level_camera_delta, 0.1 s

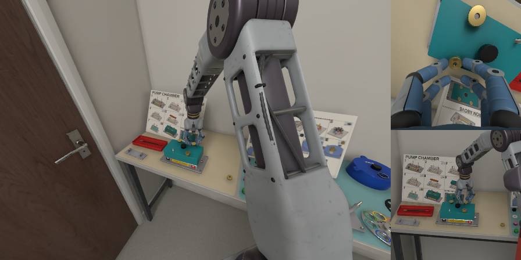R -10 441 571, 0 100 0, -100 0 -5, 22, tips 18 -20 147, 18 18 147, -18 16 146, -18 -18 147. Base. Head -18 33. Camera 541, 0 54 84, 100 0 0

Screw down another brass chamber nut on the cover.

R503500499500513500482t500516493i500477490m500479491r500520491 B500500500 E501500
